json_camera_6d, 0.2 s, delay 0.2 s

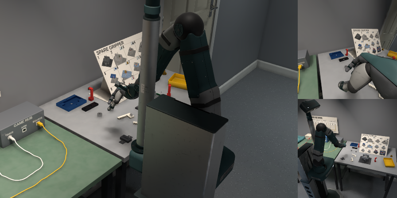R -171 26 1686, -64 69 34, -7 -49 87, 21, tips 15 21 124, 16 72 125, 6 43 74. Base. Camera 1017, 6 -87 -49
{"arm": {"position": [-0.171, 0.026, 1.686], "rotation": [-0.768, -0.530, -0.359, -0.069, -0.489, 0.870], "gripper": 0.021, "thumb": [0.015, 0.021, 0.124], "index": [0.016, 0.072, 0.125], "middle": [0.006, 0.043, 0.074]}, "base": [0.000, 0.000, 0.000]}

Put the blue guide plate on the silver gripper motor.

{"arm": {"position": [-0.172, 0.027, 1.684], "rotation": [-0.769, -0.528, -0.359, -0.068, -0.491, 0.868], "gripper": 0.021, "thumb": [0.015, 0.021, 0.124], "index": [0.016, 0.072, 0.125], "middle": [0.006, 0.044, 0.074]}, "base": [0.034, 0.001, 0.049]}
